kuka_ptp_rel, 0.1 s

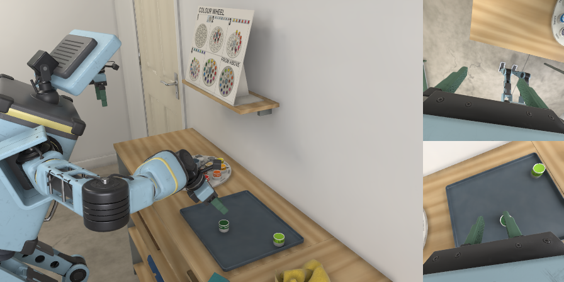R joints 134 75 -112 120 -123 61 63, 545 -389 76, 59 -7 -80, -12 -99 0, 42. L joints 155 74 -89 124 -61 112 -124, 348 346 264, 0 0 -100, 0 -100 0, 110. Torso joints 364. Base. Camera 100 -1290 717, 39 83 -39, 90 -44 -4

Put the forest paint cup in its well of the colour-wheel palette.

R: PTP_REL {A1 -0.74, A2 0.84, A3 -0.16, A4 -0.70, A5 -0.07, A6 -0.76, A7 -0.90}
